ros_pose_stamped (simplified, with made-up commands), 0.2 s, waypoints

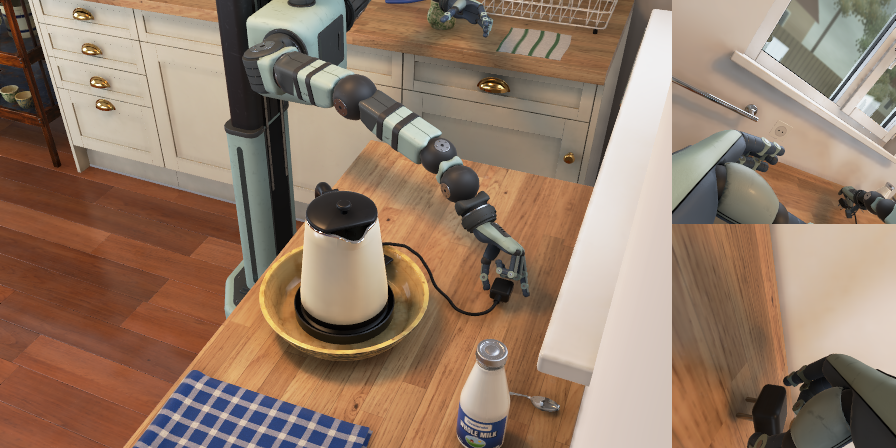R 720 -539 36, 12 -57 -81, 99 0 14, 35, tips 13 12 104, 13 84 106, 5 36 62, -8 34 55. L 451 52 268, 11 -99 -10, -99 -11 5, 81, tips 13 10 103, 18 -89 104, 3 -89 105, -11 -90 102. Camera 893 -1556 951, -35 71 -61, 91 42 -3
right_pose: {position: {x: 0.7204, y: -0.5391, z: 0.0361}, orientation: {x: 0.690, y: 0.657, z: -0.163, w: 0.258}}
right_gripper: {position: 0.0353}
right_thumb: {thumb_x: 0.0130, thumb_y: 0.0120, thumb_z: 0.1043}
right_index: {index_x: 0.0131, index_y: 0.0837, index_z: 0.1056}
right_middle: {middle_x: 0.0048, middle_y: 0.0362, middle_z: 0.0625}
right_ring: {ring_x: -0.0084, ring_y: 0.0341, ring_z: 0.0555}
left_pose: {position: {x: 0.4509, y: 0.0518, z: 0.2684}, orientation: {x: 0.564, y: -0.482, z: 0.488, w: 0.460}}
left_gripper: {position: 0.0806}
left_thumb: {thumb_x: 0.0126, thumb_y: 0.0103, thumb_z: 0.1033}
left_index: {index_x: 0.0178, index_y: -0.0890, index_z: 0.1043}
left_middle: {middle_x: 0.0033, middle_y: -0.0895, middle_z: 0.1053}
left_ring: {ring_x: -0.0106, ring_y: -0.0901, ring_z: 0.1021}

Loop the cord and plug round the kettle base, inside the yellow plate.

right_pose: {position: {x: 0.7205, y: -0.5391, z: 0.0360}, orientation: {x: 0.690, y: 0.657, z: -0.163, w: 0.258}}
right_gripper: {position: 0.0337}
right_thumb: {thumb_x: 0.0130, thumb_y: 0.0130, thumb_z: 0.1044}
right_index: {index_x: 0.0121, index_y: 0.0838, index_z: 0.1056}
right_middle: {middle_x: 0.0050, middle_y: 0.0363, middle_z: 0.0630}
right_ring: {ring_x: -0.0084, ring_y: 0.0341, ring_z: 0.0554}
left_pose: {position: {x: 0.4510, y: 0.0517, z: 0.2684}, orientation: {x: 0.564, y: -0.482, z: 0.488, w: 0.460}}
